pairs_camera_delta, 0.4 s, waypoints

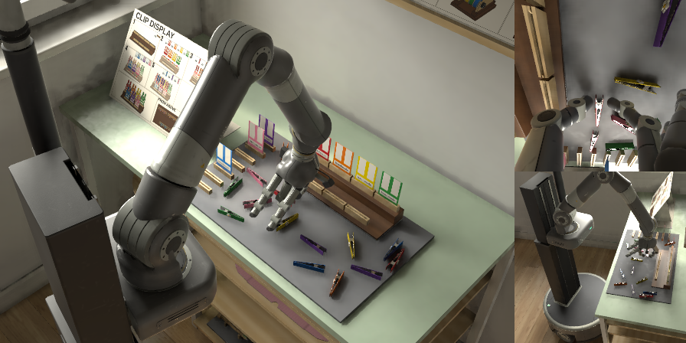R 95 71 1832, -12 66 75, -67 51 -55, 24, tips 0 -25 176, 30 125 157, 0 23 178, -30 125 157. Base. Camera 1361, 0 -72 -69

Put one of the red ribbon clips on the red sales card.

position x=+0 y=+4 z=+4 rotation rx=+0.0 ry=+0.1 rz=-0.1 grip=+1 thumb thumb_x=+0 thumb_y=+0 thumb_z=+1 index index_x=+0 index_y=+0 index_z=+0 middle middle_x=+0 middle_y=+0 middle_z=+0 ring ring_x=+0 ring_y=+0 ring_z=+0 | base forward=+0 left=+0 turn_left=+0.0
